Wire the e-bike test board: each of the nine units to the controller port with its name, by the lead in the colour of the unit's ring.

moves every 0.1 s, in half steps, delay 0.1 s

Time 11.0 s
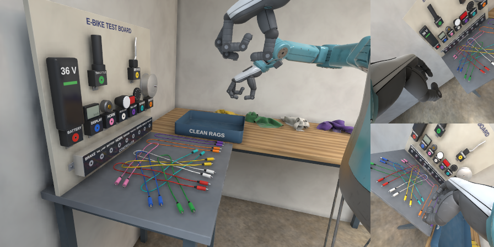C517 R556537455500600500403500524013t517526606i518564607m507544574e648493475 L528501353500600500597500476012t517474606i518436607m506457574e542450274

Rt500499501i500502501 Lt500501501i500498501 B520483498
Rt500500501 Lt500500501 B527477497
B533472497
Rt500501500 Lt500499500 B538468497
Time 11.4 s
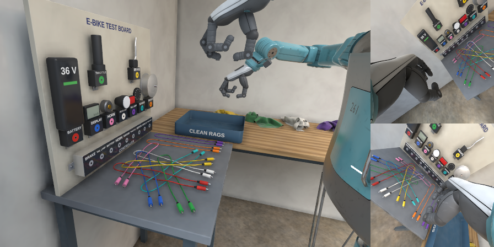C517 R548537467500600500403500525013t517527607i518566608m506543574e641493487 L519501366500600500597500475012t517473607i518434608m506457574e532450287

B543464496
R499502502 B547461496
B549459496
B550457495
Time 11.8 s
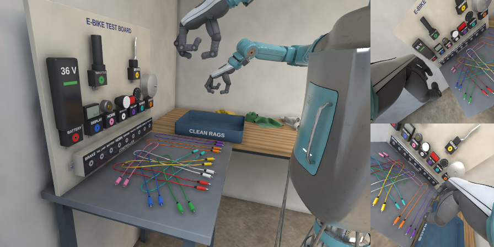C517 R532537493500600500403500526012t517528606i518566608m506543574e627493508 L502501392500600500597500474011t517472606i518434608m506457574e516450310

B551457495
B550458496
B548459496
L501500498 B545462496
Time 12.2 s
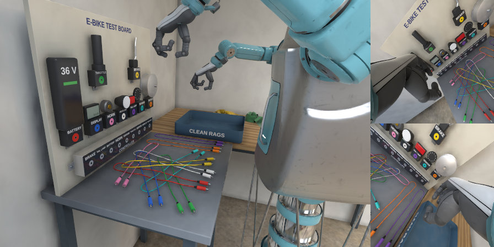C517 R519538515500600500404500527012t517528606i518566608m506543574e612493532 L487501415500600500596500473011t517472606i518434608m506457574e499450335

B541466496
B536470497
B530474497
B524480498
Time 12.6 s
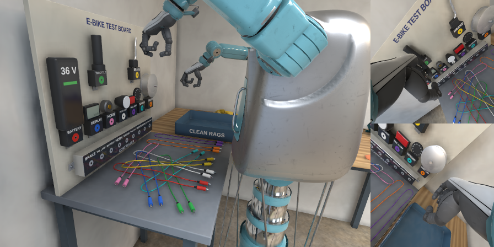C517 R508538534500600500404500528012t517528606i518566608m506543574e602493550 L475501434500600500596500472011t517472606i518434608m506457574e486450354

B517486498
B509492499
hold
hold
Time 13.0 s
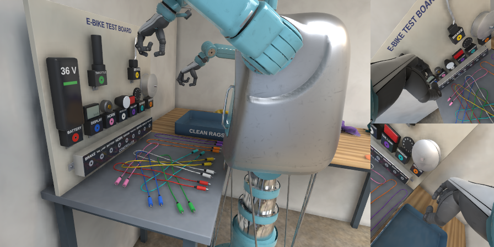C517 R505538540500600500404500529012t517528606i518566608m506543574e599493555 L472501440500600500596500471011t517472606i518434608m506457574e482450360

hold
hold
hold
hold
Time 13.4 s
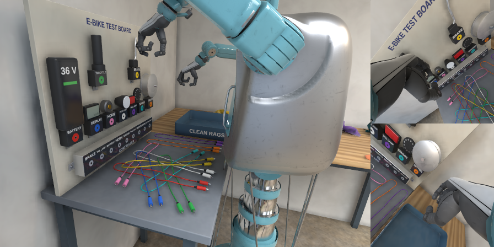C517 R506537539500600500404500529012t517528606i518566608m506543574e599493555 L472501439500600500596500471011t517472606i518434608m506457574e483450359

hold
R503514485498494499500 L497520493498498499500
R506528470494486498500 L495542487497498498500t500503500i499497500
R511544455492478497500 L490566479495496497500t499508501i499492500
R515554442489472498500 L488582475492494497500t498511502i498487501
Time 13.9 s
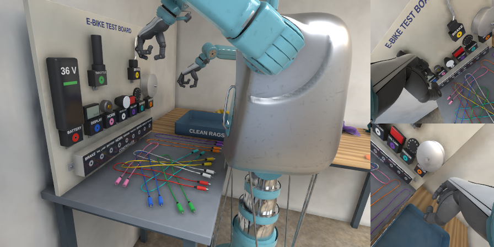C517 R506541535501600498402501522012t517528606i518566608m506543574e599494555 L472507437501600498596498472014t517473606i517432608m506457574e480454359

R516562434488468497500 L487594472491494496500t497516510i498484510e481536499
R514564432487468494500 L487598469491494496500t499515515i499486517e482536498
R516564431488468492500 L485600468492494494500t502513514
R516564431488466492500 L485600468492494494500t501507508i500497506
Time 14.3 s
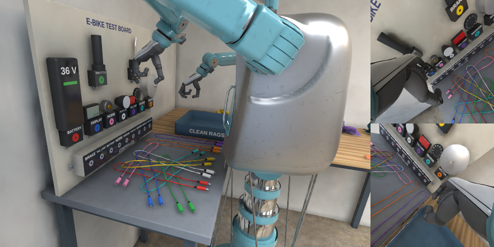C517 R510556519507599489400507496012t517528606i518566608m506543574e596494556 L469529430505599491597493478044t516493621i515412624m506457574e476462358

R517564429488466492500 L485598468492494494500t501502503i500498502
R516564431490468493500 L487598469491494496500t501502501
R516564431491468492500 L487598469491494496500i500498500e485546504
R517566432490468490500 L487600469492494494500t498501500e489546502
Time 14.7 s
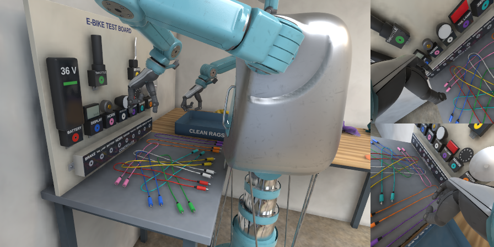C517 R514568506515598485404511474012t517528606i518566608m506543574e584494557 L466548424509599486598488482048t517496624i515410626m506457574e473474358

R515562435491470492500e431520499 L485600468492496494500
R514554440494474491500e436528495 L485598468492496494500
R511542452496478492500 L487598469492494494500
R508530467496484495500 L487598469492494494500
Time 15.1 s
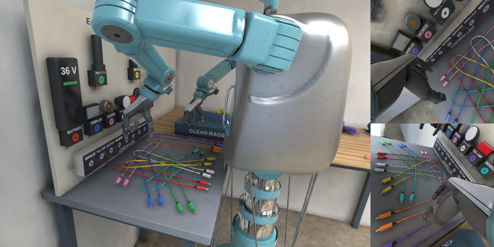C517 R518582491526595485414516452012t517528606i518566608m506543574e570498557 L463572416515597479598482488048t515497624i515409625m506457574e471485359

R504516483 L489592471493496496500
R502506494 L489582473493496496500e499546504
L490564479495496497500
L493546486497498498500
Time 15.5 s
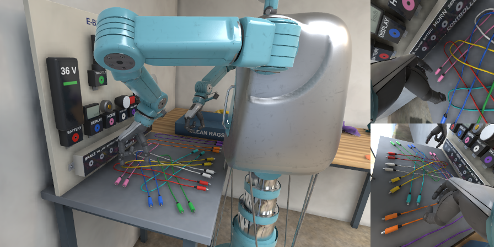C517 R518584489527595484415516449012t517528606i518566608m506543574e568499556 L461588411519595475597478491048t515497624i515409625m506457574e470496360

L497524493e502522497
hold
L500500500
hold
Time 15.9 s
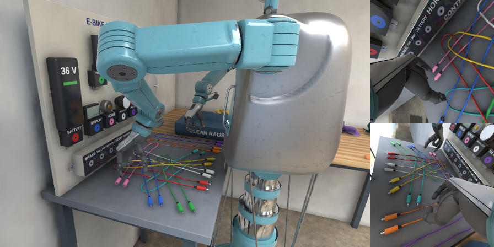C517 R518584489527595484415516449012t517528606i518566608m506543574e568499556 L461592409520595474597478492048t515497624i515409625m506457574e471499360

L500502500
L502518501
L504532505
L505534503
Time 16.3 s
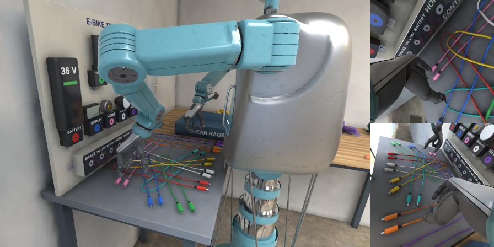C517 R518584489527595484415516449012t517528606i518566608m506543574e568499556 L461597410520595474597478492048t515497624i515409625m506457574e471501361

L504524501e503526499
L511514498e504524491
L518502498e504516491
L518490498499500502500e503504492
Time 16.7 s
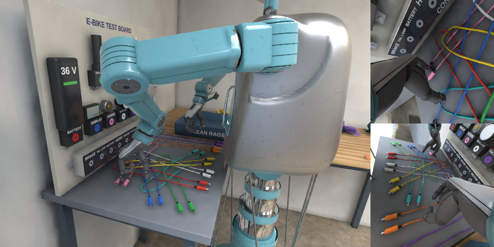C517 R518584489527595484415516449012t517528606i518566608m506543574e568499556 L464599410519595474597478492049t515497624i515409625m506457574e472506360

L511484495498500506500t500499499i500504496e501496496
L492484490494502515500t500495494i500509488
L476488486489502527500t501489486i501512483
L471494485490502529500t501489484i501510487
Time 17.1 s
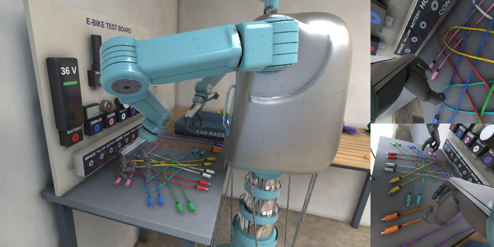C517 R518584489527595484415516449012t517528606i518566608m506543574e568499556 L462596407509595470599488492037t515490619i515419614m506457574e471505360

L477498487492502526500t501491488i501510494
L488498492494500515500t501490494i501510499e501512506
Lt501491498i501505500e501510498
L500500500t501494499i501505500
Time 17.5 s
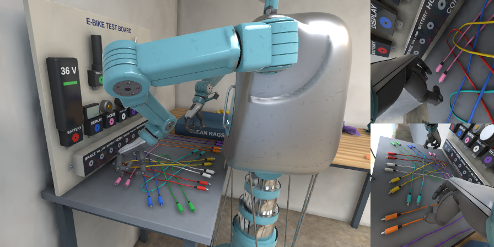C517 R518584489527595484415516449012t517528606i518566608m506543574e568499556 L458596406497594466600500492019t517478607i517431608m506457574e472507362

Lt500498500i500501500
Lt500499498i501507497m500500499
Lt500502500i500502500m500499500
Lt500497500m500500501
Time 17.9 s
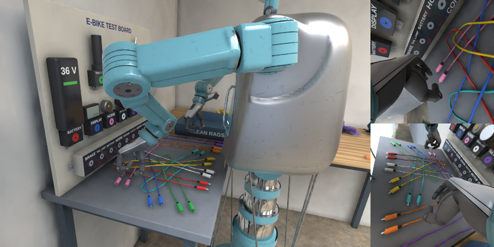C517 R518584489527595484415516449012t517528606i518566608m506543574e568499556 L458596406497594466600500492014t517475606i518435607m506456574e472507362

L501502498t500493498i501506498m500500499
Lt500499500i500499500m500500501
Lt500498499i500502499m500500499
Lt500501501i499496501m500500501
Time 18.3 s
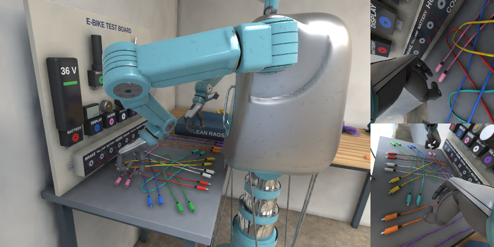C517 R518584489527595484415516449012t517528606i518566608m506543574e568499556 L458596405497594466600500492010t517472605i518436607m506456574e472507361

hold
L498506503
L492518512500496500500
L492530516500494500500
L492536516502494501500
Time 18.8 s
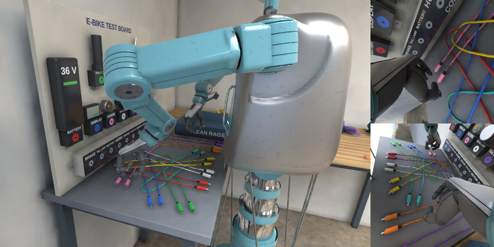C517 R518584489527595484415516449012t517528606i518566608m506543574e568499556 L457598407498594466600500494011t517472606i517434607m506457574e472510364

L495534511502496501500
L498526506
L499516502
Li500500501
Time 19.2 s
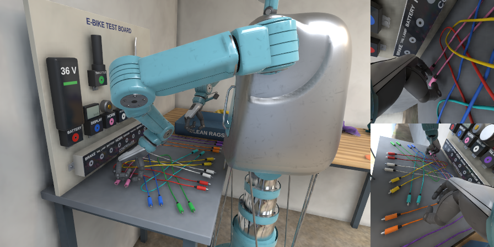C517 R518584489527595484415516449012t517528606i518566608m506543574e568499556 L456604409498594467600501496011t517472606i517434607m506457574e473514366

Lt500495501i500504501
hold
Li501505500
Li501505500
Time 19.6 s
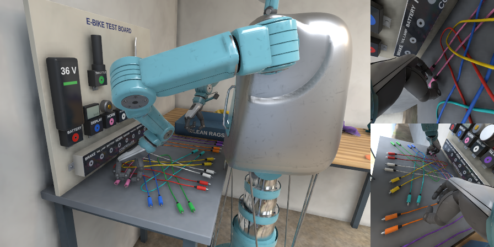C517 R518584489527595484415516449012t517528606i518566608m506543574e568499556 L456604409497594467600502496006t517468607i518436608m506457574e473514366

hold
Lt500499499i500504500
Lt500498499i500504501
hold
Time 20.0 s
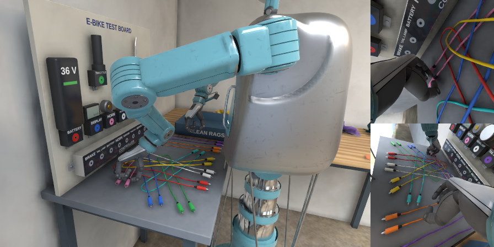C517 R518584489527595484415516449012t517528606i518566608m506543574e568499556 L456604409497594467600502496002t517466607i518442607m506457574e473514366

Lt501500500i500499501
Lt501492496i501506497m500500498
Lt502484490i503515490m500500497
Lt503480487i504519486m500500497
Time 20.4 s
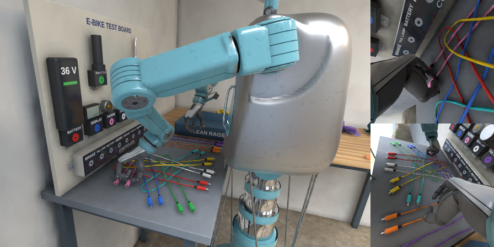C517 R518584489527595484415516449012t517528606i518566608m506543574e568499556 L457605409498594467600501496001t517466606i518442608m506456573e473515367

L501498498t504478485i505521484m500500497
L500492500t503478486m500500497
L498486499i504521485m500500497e496486502
L500484500t501481488i503517489m500500497
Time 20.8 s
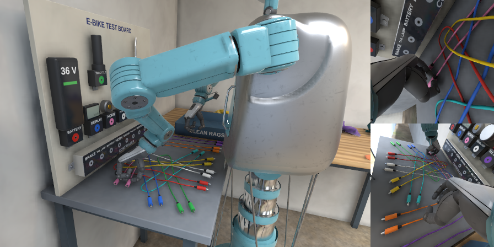C517 R518584489527595484415516449012t517528606i518566608m506543574e568499556 L457604409498594467600500496001t518466607i519443607m506456569e473513366

L500482500t501484490i503513492m500500497
L500478500t500488492i501510494m500500497
L500480500m500500497
Lm500500497
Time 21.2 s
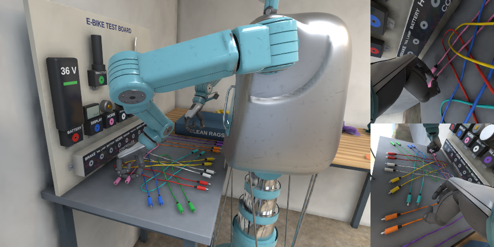C517 R518584489527595484415516449012t517528606i518566608m506543574e568499556 L457600409498594467600500496001t518466607i518443607m506456566e472511365

hold
hold
L499500487500488500500m500499499
L499498473503474499500
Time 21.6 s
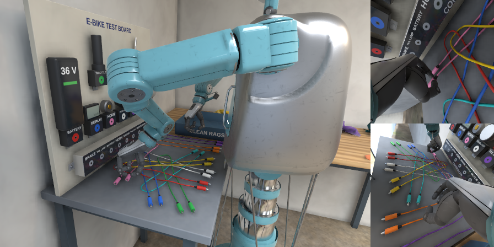C517 R518584489527595484415516449012t517528606i518566608m506543574e568499556 L457599409499594467600500497001t518466607i518443607m506456563e472511365

L499498463503466499500
L499500458503464499500e502502479
L499500458502464501500
L496500459503462502500
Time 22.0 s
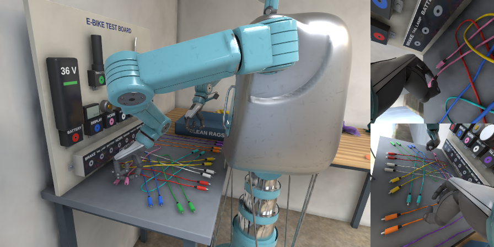C517 R518584489527595484415516449012t517528606i518566608m506543574e568499556 L457599401507595469598500521002t518466607i518443607m506455563e473512360

L499512463503466502500
L498522467502470501500
L501528481500482500500
L500526493
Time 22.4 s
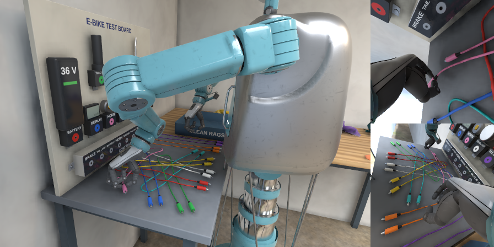C517 R518584489527595484415516449012t517528606i518566608m506543574e568499556 L457602394512596473590501544002t518466607i519443607m506455563e474515357

L500522500
L499514502
L502510501
L500508500t501486492i503513492
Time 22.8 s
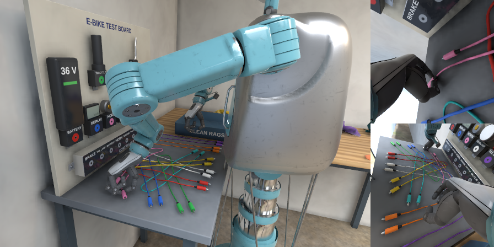C517 R518584489527595484415516449012t517528606i518566608m506543574e568499556 L457605393513595473589501545002t517466606i518443607m506455563e475517358

L500498500t501484491i503516491
L500484500500502500500t502482490i504517489e495484497
L502470504500506500500t503483491e492476494
L500460510500514500500t502487494i502513491m500499499e491470492
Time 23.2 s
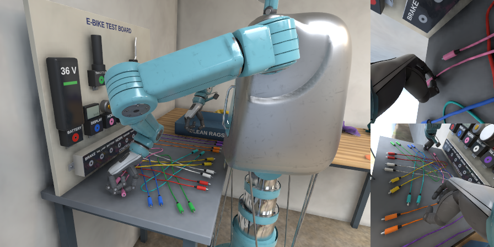C517 R518584489527595484415516449012t517528606i518566608m506543574e568499556 L457604393512596473590500544000t516465605i519443608m506455563e474515358

L499448519500526500500t502490496i502511493e491464492
L499442526500534500500e490456493
L500448529498538499500
L500458529498538499500
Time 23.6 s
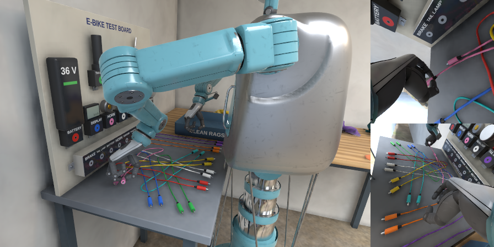C517 R518584489527595484415516449012t517528606i518566608m506543574e568499556 L456593398507596471597501525001t516465606i518443608m506454562e472506356

L497466529498538499500
L497472529498538499500
L499478530500540500500
L500484529500540500500e497476501
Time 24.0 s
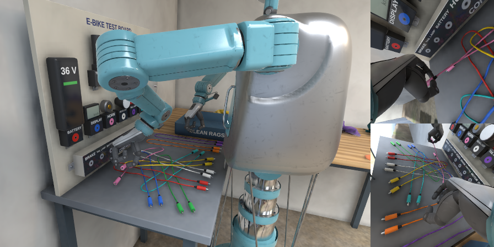C517 R518584489527595484415516449012t517528606i518566608m506543574e568499556 L456586404499595469600500496001t516465606i519443608m506454562e471501356

L500488529500538500500
L500488529500538500500
L500490529500540500500
L500494529500540500500
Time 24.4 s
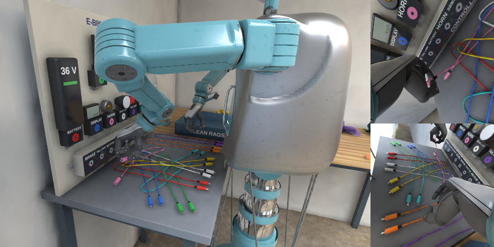C517 R518584489527595484415516449012t517528606i518566608m506543574e568499556 L455583410490595471595500468001t516465606i519443608m506454562e471497355

L498494528500538500500e503504485
L498494528500538500500
L500496529500540500500
L499494530500540500500
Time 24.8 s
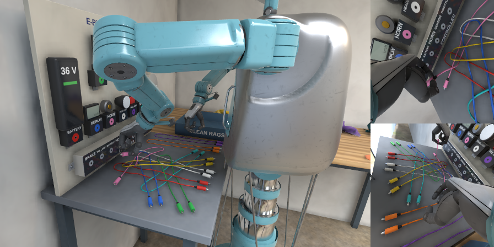C517 R518584489527595484415516449012t517528606i518566608m506543574e568499556 L455582416482595474581500442001t516465606i519443608m506454562e471496353

L500494529500538500500t502491496i502512492m500500501
L500494529499538502500e502500489
L500496529499538502500e502502489
L498496528500540500500
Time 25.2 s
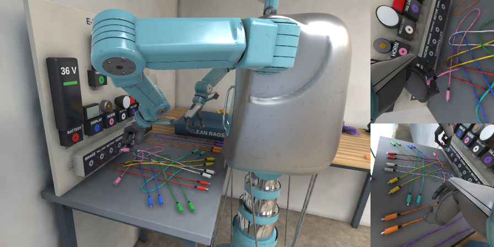C517 R518584489527595484415516449012t517528606i518566608m506543574e568499556 L454581423474595480561500421000t516465606i526445607m506454563e472496351

L499494530500540500500
L499494530502538501500t504491496i495509493
L500494529502538501500
L500494529500540500500
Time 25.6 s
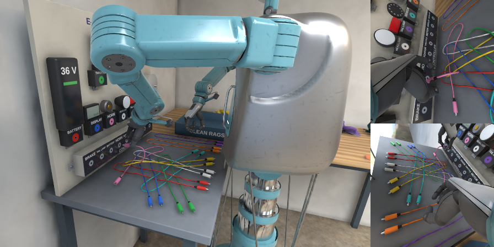C517 R518584489527595484415516449012t517528606i518566608m506543574e568499556 L454580430469594488536500407000t516465606i526445607m506454563e471493352

L499494530500540500500t504490496i495510492e498486511
L500496529500538500500
L500496529500538500500
L497498529500540500500
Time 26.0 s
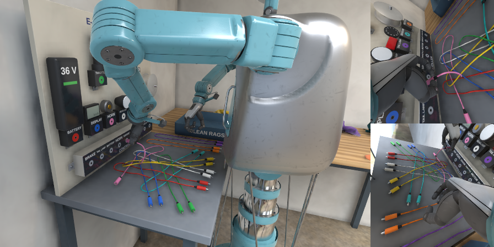C517 R518584489527595484415516449012t517528606i518566608m506543574e568499556 L454578436467594498507500400001t517465606i521444608m506454563e471488356

L493506532499540497500
L490514532499536494500
L483526529500530493500t503489495i501512491
L476536528500524490500t503487494i501514490e504510573
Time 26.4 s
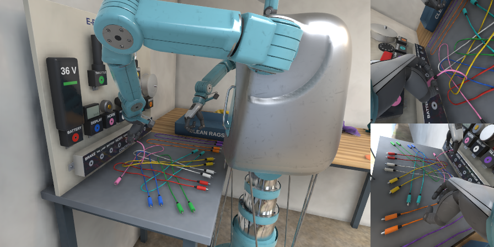C517 R518584489527595484415516449012t517528606i518566608m506543574e568499556 L452580443469595506480500402001t518465606i521444608m506454563e471482371

L476540518496516488500t503488495i502512491e503530553
L480542508495506487500t502486493i503514490e501542530
L486530503t502483491i504516488
L494512501499500497500t501481489i504518486
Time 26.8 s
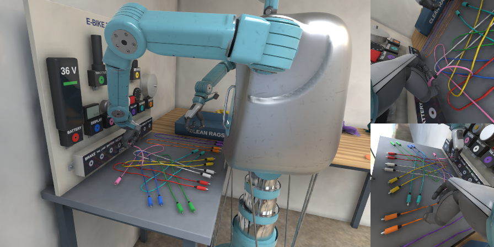C517 R518584489527595484415516449012t517528606i518566608m506543574e568499556 L447589446478597507471500404001t521465606i519444607m506454563e471489379

Lt501483491i504516488
Lt500488494i503513491m500500499
Lt499491496i502511493
hold
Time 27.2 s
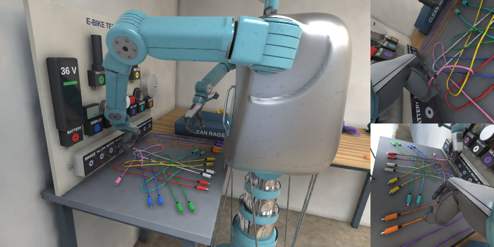C517 R518584489527595484415516449012t517528606i518566608m506543574e568499556 L447590446479597507470500405001t521465606i520444608m506454562e471490379

Li501511492
L499498502
Lt502490496i497511491m500500501
hold
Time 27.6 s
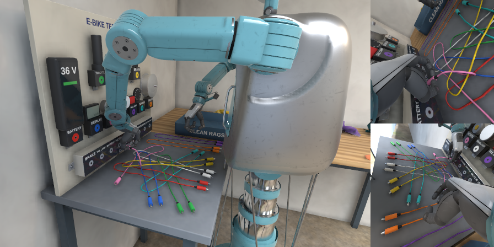C517 R518584489527595484415516449012t517528606i518566608m506543574e568499556 L447589447478597507470500405001t518465606i524444607m506454562e471489379

hold
hold
Lt501490496i502511493
hold
